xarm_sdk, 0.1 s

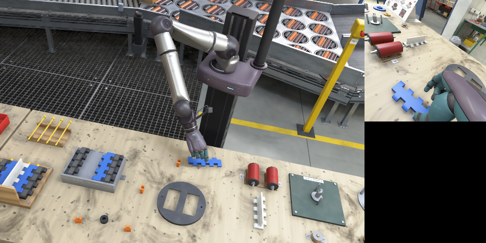R 469 105 63, -23 21 -95, 70 71 -1, 30, tips 15 16 125, 15 78 125, 6 44 74, -10 40 66, -21 39 59. Base. Camera 1429 336 1163, -68 -25 -68, -44 89 11
arm.set_servo_cartesian([469.2, 104.8, 63.0, -179.3, -17.9, 135.1])
arm.set_gripper_position(266)
arm.move_thumb(14.8, 16.0, 124.5)
arm.move_index(14.7, 78.3, 125.4)
arm.move_middle(6.2, 43.7, 74.0)
arm.move_ring(-10.2, 40.2, 65.7)
arm.move_little(-21.1, 39.1, 59.3)
base.move(0.0, 0.0, 0.0)

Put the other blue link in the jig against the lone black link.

arm.set_servo_cartesian([459.2, 116.2, 40.4, -179.9, -18.2, 138.3])
arm.set_gripper_position(271)
arm.move_thumb(15.0, 16.1, 124.5)
arm.move_index(14.7, 78.2, 125.5)
arm.move_middle(6.1, 43.8, 74.1)
arm.move_ring(-10.3, 40.1, 65.6)
arm.move_little(-20.9, 39.4, 59.0)
base.move(-0.1, -0.3, 0.0)
